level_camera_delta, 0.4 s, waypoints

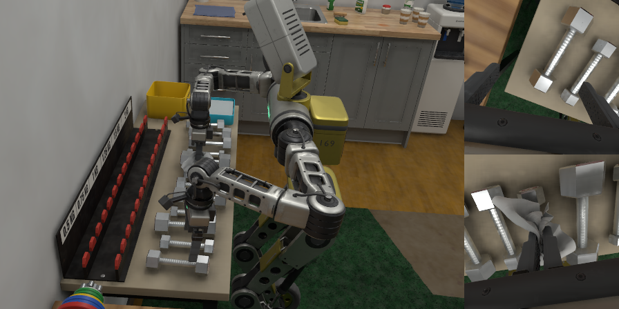R -69 850 1392, 0 100 0, 0 0 100, 6. L -62 814 914, -14 99 -2, -18 0 98, 110. Base. Camera 942, 3 52 86, 100 -5 0

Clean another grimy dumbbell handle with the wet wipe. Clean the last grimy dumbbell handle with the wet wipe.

R504485531500500500501 L500500500 B500500500
